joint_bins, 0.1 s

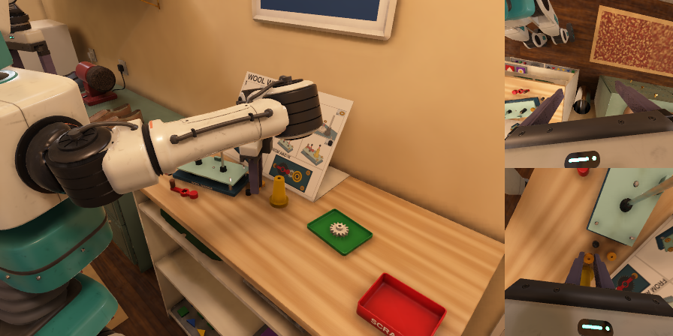R joints 99 45 -115 92 -84 71 -57, 498 -261 884, 0 0 -100, 98 20 0, 24. L joints -12 118 30 110 121 -95 32, 363 369 1133, 0 0 -100, 0 100 0, 128. Torso joints 386. Base. Camera -193 -625 1454, 74 40 -54, 46 -89 -3

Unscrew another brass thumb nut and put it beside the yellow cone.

128 125 121 124 130 122 138 1 128 128 128 128 128 128 128 255 128 128 128 128
